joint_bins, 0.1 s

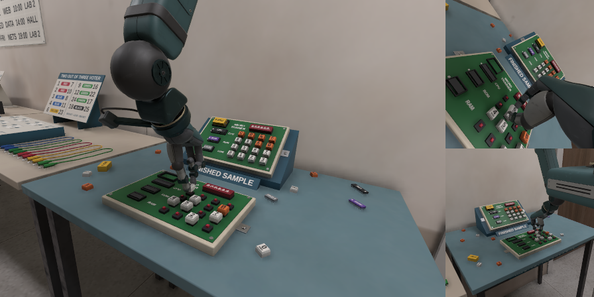R joints -2 68 138 -64 -13, 382 18 74, 3 -13 -99, 98 21 0, 5, tips 15 32 124, 16 60 126, 7 44 72. Torso joints 842. Base. Camera 63 -249 272, 82 50 -29, 53 -85 5

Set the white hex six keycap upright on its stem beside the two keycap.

135 132 128 123 127 6 128 128 128 128 128 128 128 128 128 128 128 128 128
